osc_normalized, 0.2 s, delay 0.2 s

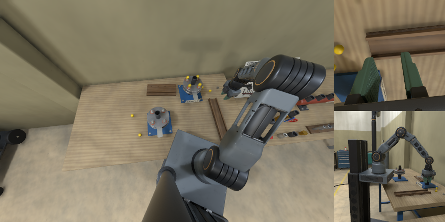R 532 -26 947, -1 0 -100, -84 -54 0, 32. Base. Head 22 65. Camera -4 189 1589, 39 16 -91, 37 -93 0

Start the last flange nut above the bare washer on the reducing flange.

[0.227, 0.068, -0.112, 0.001, -0.002, 0.505, 0.31, 0.000, 0.000, 0.000, 0.000, 0.000]
